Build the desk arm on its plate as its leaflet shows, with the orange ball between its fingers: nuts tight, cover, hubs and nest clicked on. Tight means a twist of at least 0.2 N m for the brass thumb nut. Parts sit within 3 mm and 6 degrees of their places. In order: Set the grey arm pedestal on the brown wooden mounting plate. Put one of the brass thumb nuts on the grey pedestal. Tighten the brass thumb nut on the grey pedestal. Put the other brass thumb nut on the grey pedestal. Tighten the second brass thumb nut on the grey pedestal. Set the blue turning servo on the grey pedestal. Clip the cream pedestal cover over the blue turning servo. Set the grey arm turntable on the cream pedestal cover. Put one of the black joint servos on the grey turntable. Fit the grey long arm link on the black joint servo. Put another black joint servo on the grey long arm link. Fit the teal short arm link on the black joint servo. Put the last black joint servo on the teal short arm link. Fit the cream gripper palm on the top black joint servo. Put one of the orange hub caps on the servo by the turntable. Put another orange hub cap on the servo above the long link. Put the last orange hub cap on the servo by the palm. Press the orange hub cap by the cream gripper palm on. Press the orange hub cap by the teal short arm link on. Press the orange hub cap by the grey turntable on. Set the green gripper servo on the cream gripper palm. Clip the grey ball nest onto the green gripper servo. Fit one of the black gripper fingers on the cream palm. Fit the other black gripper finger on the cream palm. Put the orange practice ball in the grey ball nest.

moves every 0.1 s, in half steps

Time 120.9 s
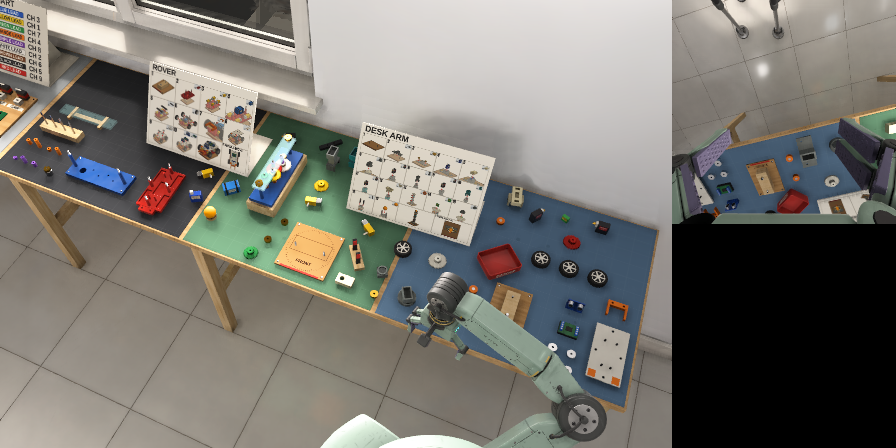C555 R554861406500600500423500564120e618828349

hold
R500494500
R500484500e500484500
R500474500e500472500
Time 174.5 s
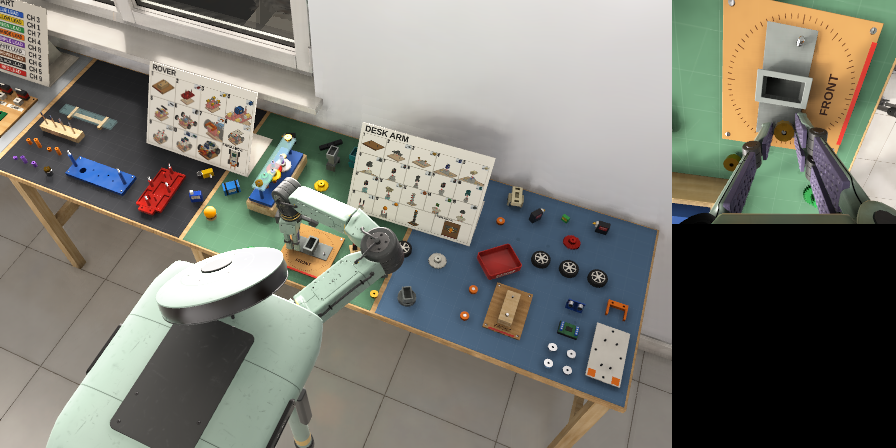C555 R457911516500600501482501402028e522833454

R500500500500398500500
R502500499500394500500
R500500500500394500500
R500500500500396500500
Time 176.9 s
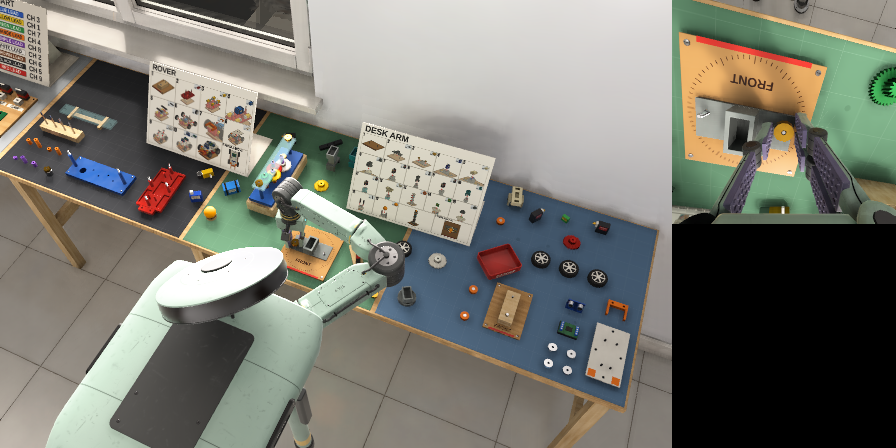C555 R457911515500600500401500511028e525850455

R500500500499394498500
R500500500500404500500
R500500500500440500500
hold
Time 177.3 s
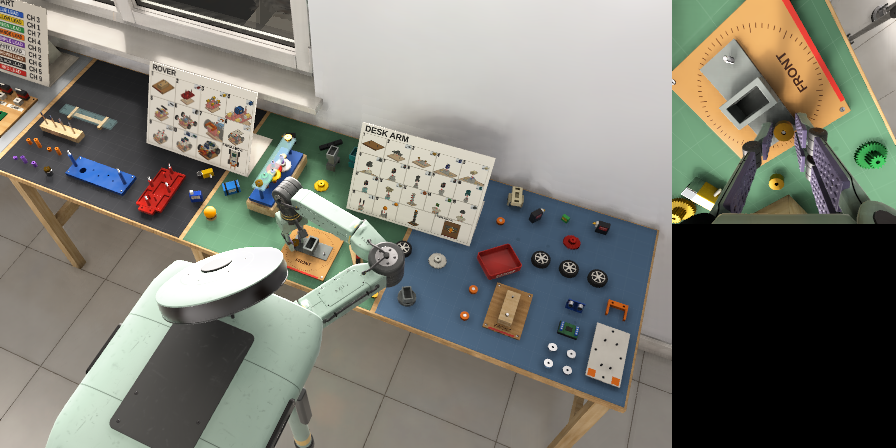C555 R457911516500600500415500448028e525850455

hold
R502500499500500500500
R502500499500500500486
hold
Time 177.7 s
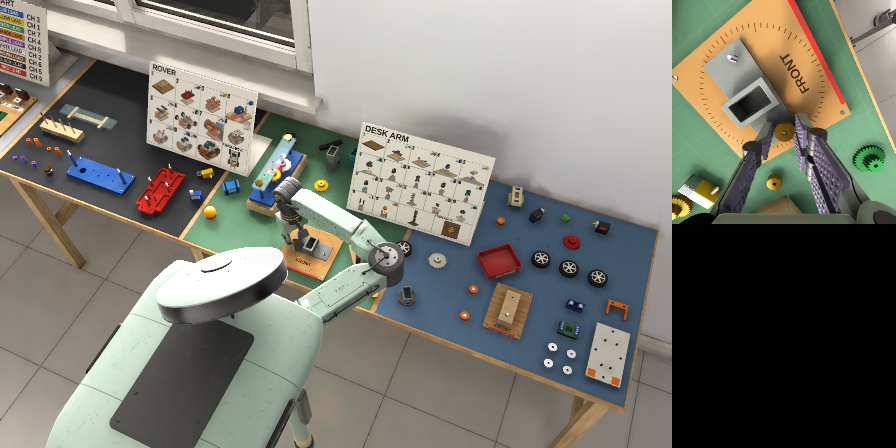C555 R458911515500600500416500446028e525850455

hold
hold
hold
hold
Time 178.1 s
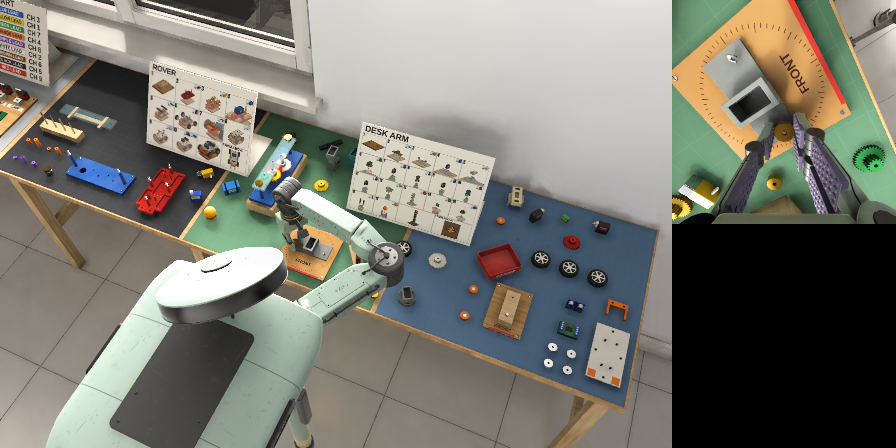C555 R458911515500600500415500447023e525850455

hold
hold
R500500500500524500500
R500500500500566500500e500502500
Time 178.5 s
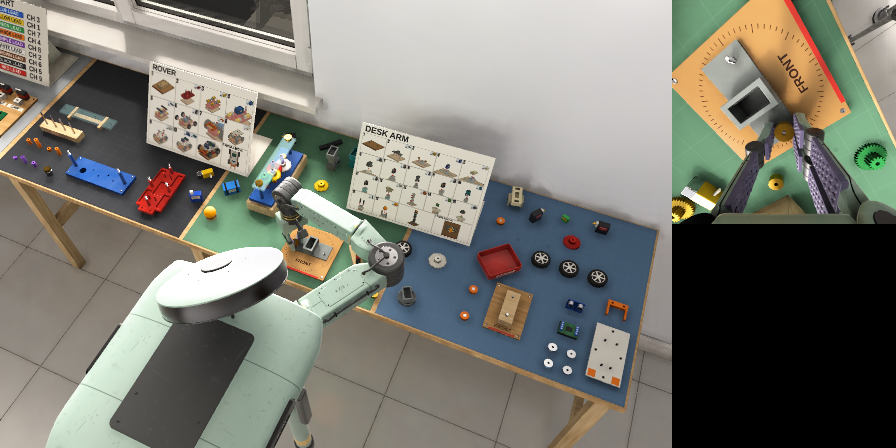C555 R458911515500600500412500453023e525850455

R500500500500594500500
R500500500501604502500
R500500500501604502500
R500500500500604500500
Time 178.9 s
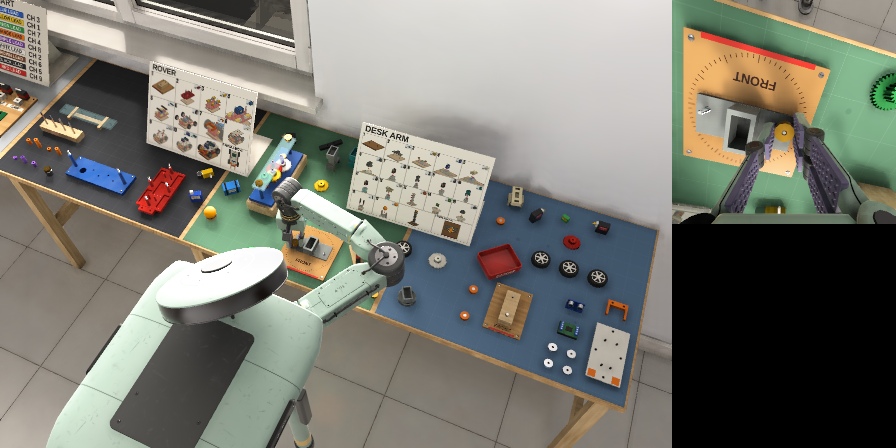C555 R458911515500600500403500526023e525849455

R500500500500606500500
R500500500500606500500e500496500
R500500500501606502500
R500500500501604502500
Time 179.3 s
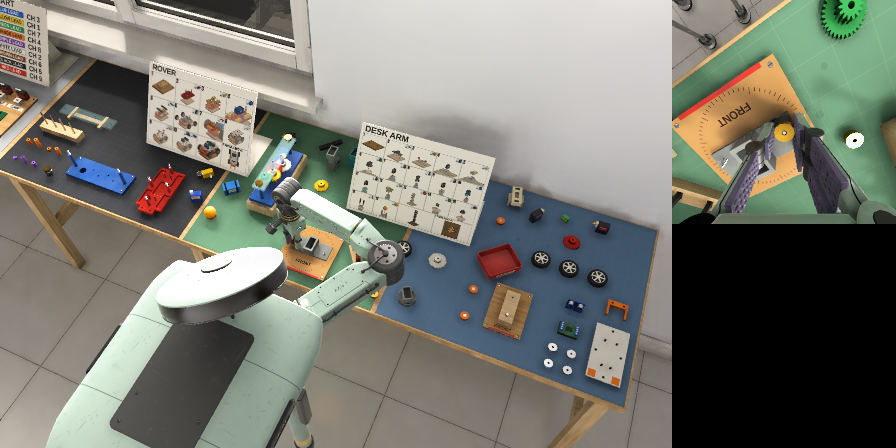C555 R457911515500600500451500587023e524848455

R500500500501604502500
R500500500500606500500
R500500500500606500500
R502500499500604500500
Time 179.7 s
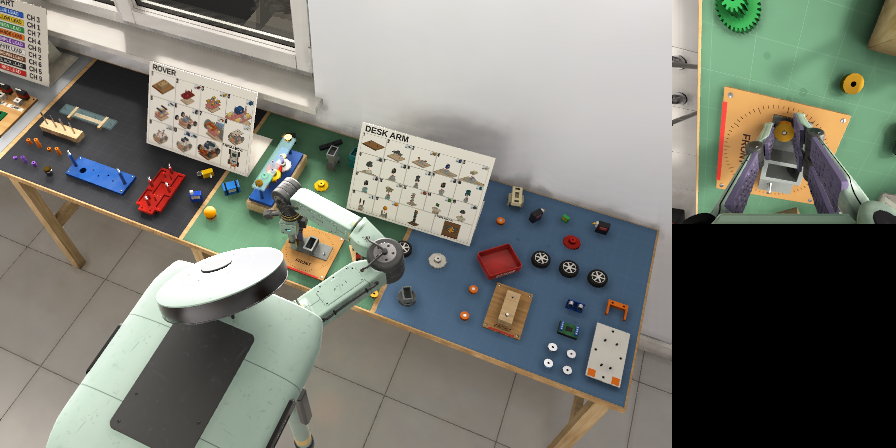C555 R457911515500600500529499596023e524845455

R502500499500604500500e498496501
R502500499500604500500
R502500499501604502500
R502500499499606503500
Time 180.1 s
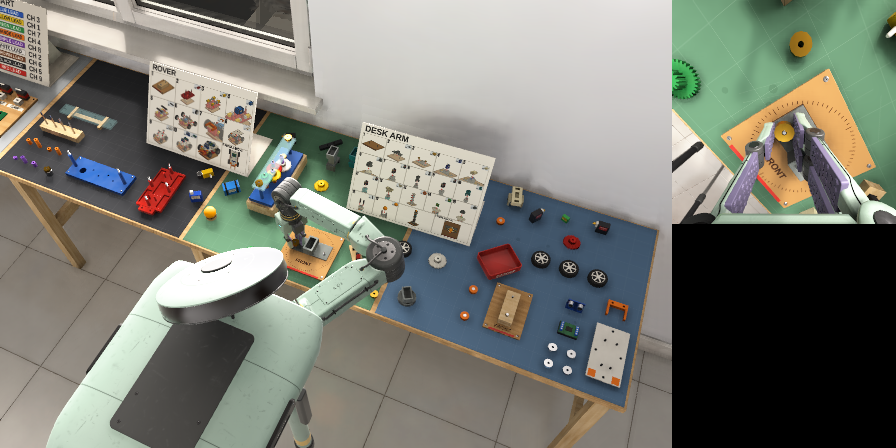C555 R457911516500600501588500547023e524843454

R502500499498606501500
R502500499498606501500
R502500499498604501500
R501500497498606501500
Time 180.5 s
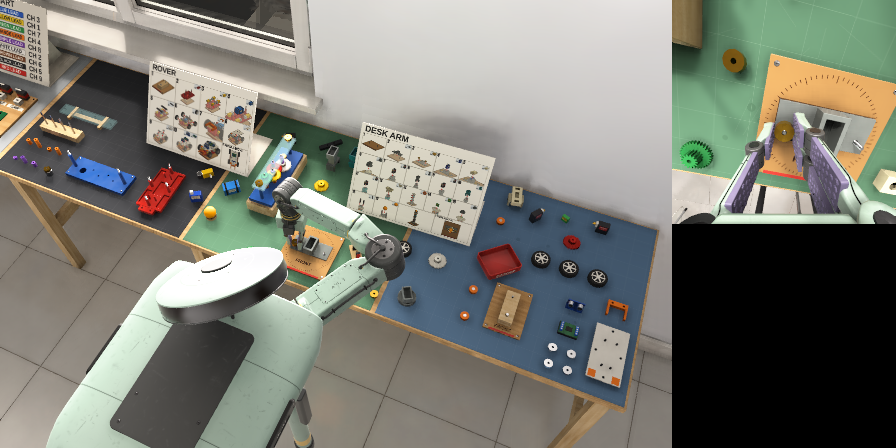C555 R457911516500600501595500470023e524840454

R501500497500606500500e497486499
R499500498500604500500
R499500498498606501500
R499500498498606501500
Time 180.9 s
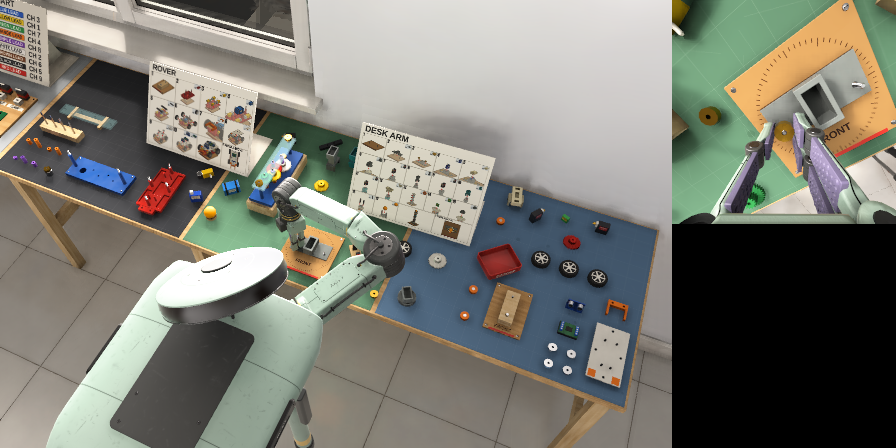C555 R458911516500600501544501410023e523836454

R499498498498604501500
R499498498498606501500e497486499
R499498498498582501500
R499498498500540500500
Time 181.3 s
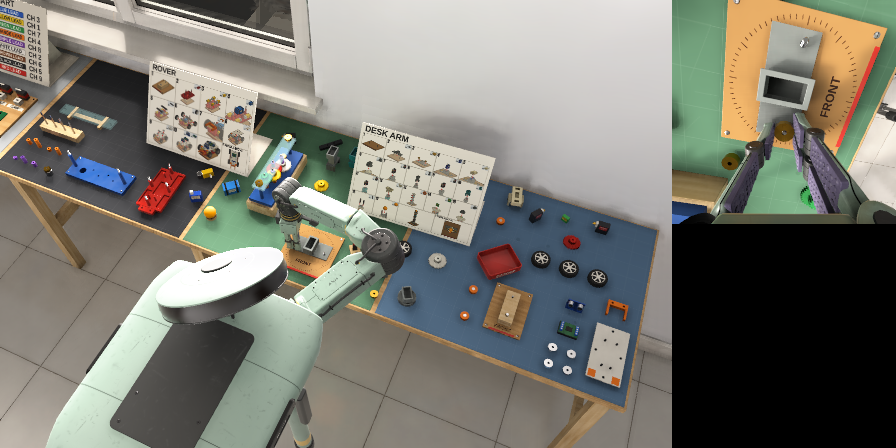C555 R458911516500600501473501404023e522833454

hold
hold
R499498498500500500510
R499498498500500500505
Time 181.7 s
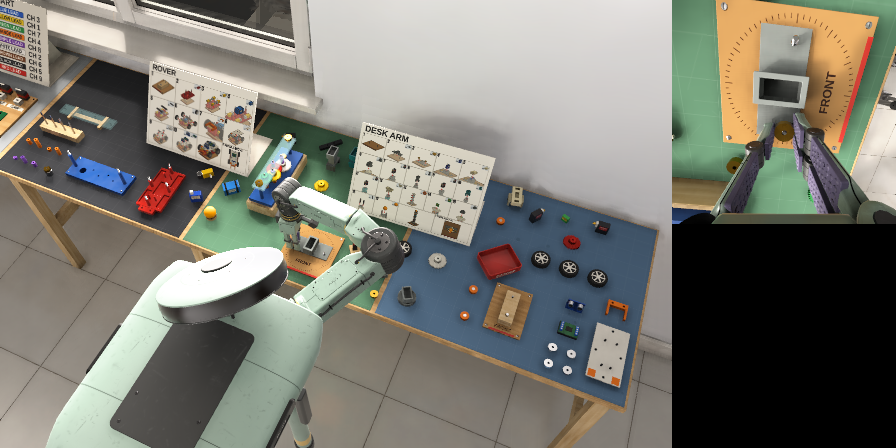C555 R458911515500600501469501405024e522833454

hold
hold
hold
R499502503
R498502501500492500500
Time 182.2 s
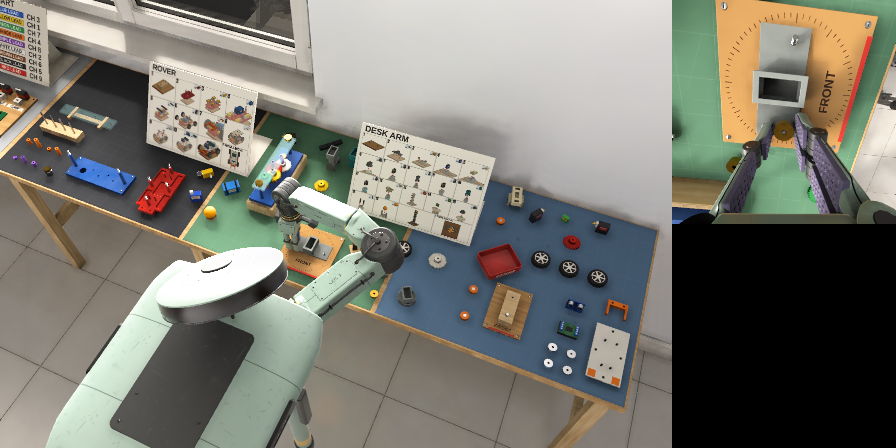C555 R457911516500600501470501405028e522833454

R500502500500456500500
R500500500500416500500
R500500500500398500500
R500500500500394500500
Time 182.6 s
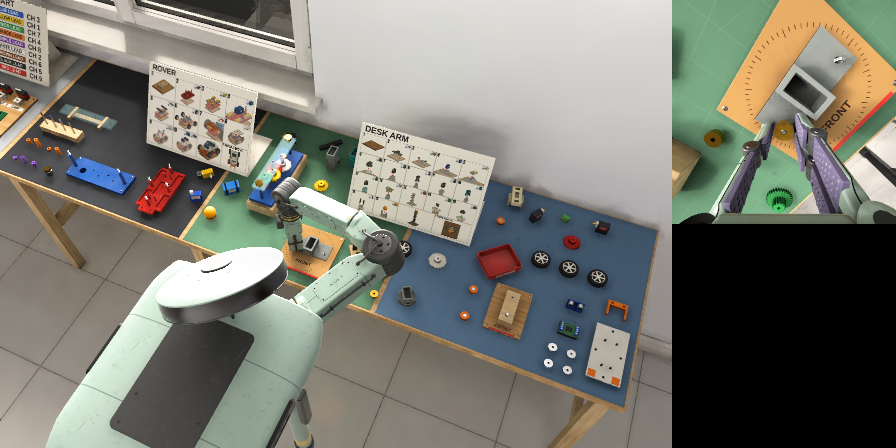C555 R457912515500600500530500405028e522835454

R500500500500394500500
R500500500500394500500
R500500500500394500500
R500500500502394499500e504522500
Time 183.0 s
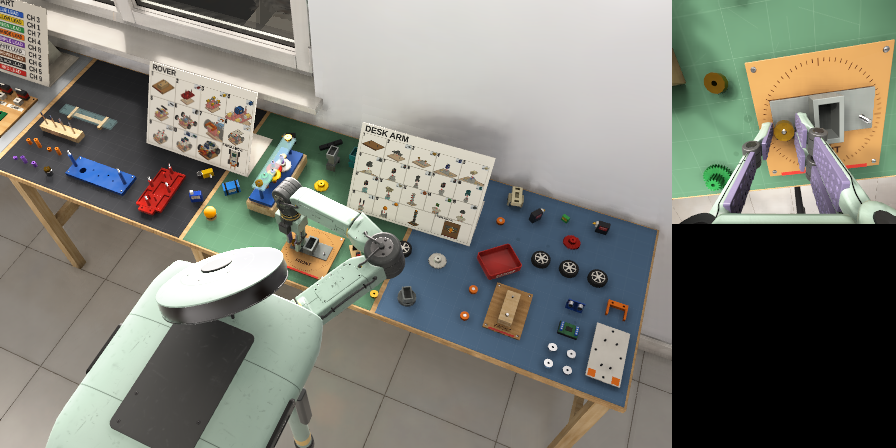C555 R457911515500600500590500456028e523839454

R500500500502394499500
R500500500500394500500
R500500500499392498500
R500500500500396500500
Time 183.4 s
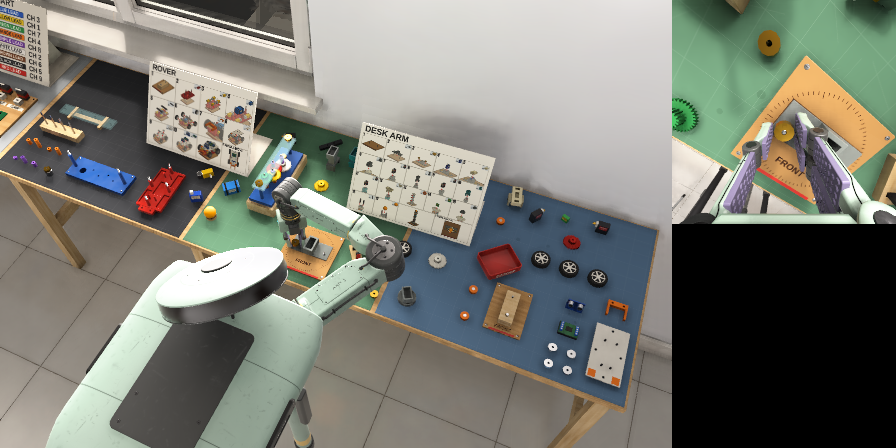C555 R457911515500600500594500533028e524842454

R500500500500396500500
R500500500502394499500
R498500501502394499500
R500500500500394500500
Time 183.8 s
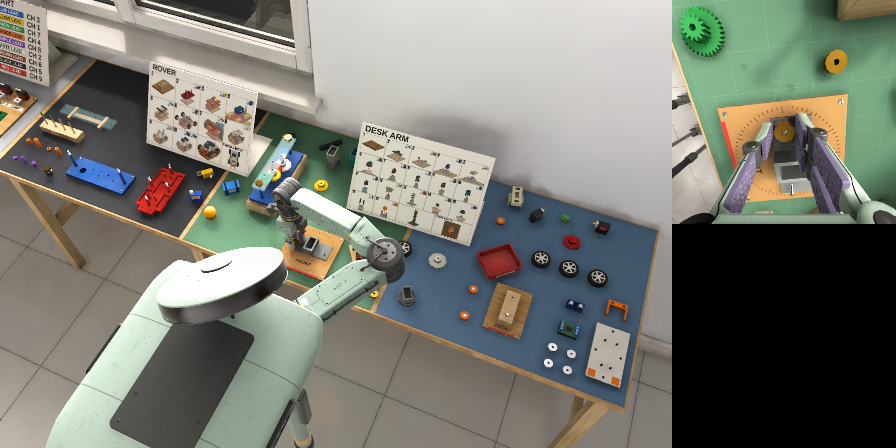C555 R457911515500600501542499591028e524845454

R500500500500394500500
R500500500500396500500e501518502
R500500500499396498500
R500502500499396498500
